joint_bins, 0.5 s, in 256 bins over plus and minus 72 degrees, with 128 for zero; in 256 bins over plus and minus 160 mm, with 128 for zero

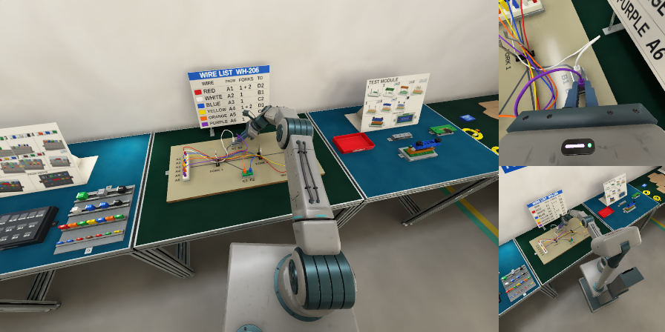R joints -3 73 9 49 39 60 -104, 751 224 909, 1 67 -74, 100 -2 0, 11. Torso joints 599. Base. Camera 0 152 1604, 62 2 -78, 3 -100 0

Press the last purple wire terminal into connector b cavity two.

128 128 128 128 128 128 128 60 128 128 128 128
